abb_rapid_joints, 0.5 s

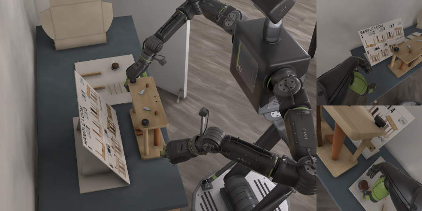R joints 40 78 -63 110 58 -37 25, 442 -351 57, -1 1 -100, 96 28 0, 44, tips 14 17 124, 24 77 125, 7 76 126, -10 40 66, -21 40 59. L joints 62 74 -60 119 88 -53 38, 437 214 228, -13 -44 -89, -97 23 3, 36, tips 15 -21 124, 24 -73 126, 6 -72 125, -10 -40 66, -21 -39 59. Torso joints 447. Base. Camera 779 1195 1410, -20 -71 -68, -96 28 0
T_ROB_R: MoveAbsJ [39.9,78.0,-63.3,109.6,58.2,-37.2,24.9], vmax, fine, tool0;
T_ROB_R: g_MoveTo 44.2;
T_ROB_R: Set_thumb [14.4,17.1,124.2];
T_ROB_R: Set_index [23.9,76.6,125.0];
T_ROB_R: Set_middle [6.6,76.1,125.7];
T_ROB_R: Set_ring [-10.2,40.3,65.9];
T_ROB_R: Set_little [-21.1,39.5,59.3];
T_ROB_L: MoveAbsJ [62.0,74.5,-59.5,119.5,87.6,-53.0,38.2], vmax, fine, tool0;
T_ROB_L: g_MoveTo 36.3;
T_ROB_L: Set_thumb [14.8,-21.3,124.0];
T_ROB_L: Set_index [23.7,-72.8,125.5];
T_ROB_L: Set_middle [6.4,-72.4,124.9];
T_ROB_L: Set_ring [-10.2,-40.1,65.7];
T_ROB_L: Set_little [-21.0,-38.9,59.2];
Set_torso [447.4];
Set_base [0.0,0.0,0.0];

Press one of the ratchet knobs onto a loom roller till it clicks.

T_ROB_R: MoveAbsJ [37.7,76.5,-64.2,107.2,55.7,-34.4,25.5], vmax, fine, tool0;
T_ROB_R: g_MoveTo 42.8;
T_ROB_R: Set_thumb [15.4,18.1,124.2];
T_ROB_R: Set_index [23.1,76.0,125.0];
T_ROB_R: Set_ring [-10.3,40.4,65.7];
T_ROB_R: Set_little [-20.8,39.5,59.3];
T_ROB_L: Set_thumb [14.2,-20.6,123.9];
T_ROB_L: Set_index [23.8,-72.9,125.6];
T_ROB_L: Set_middle [6.2,-73.0,125.2];
T_ROB_L: Set_ring [-10.3,-40.5,65.5];
T_ROB_L: Set_little [-20.8,-38.8,59.5];
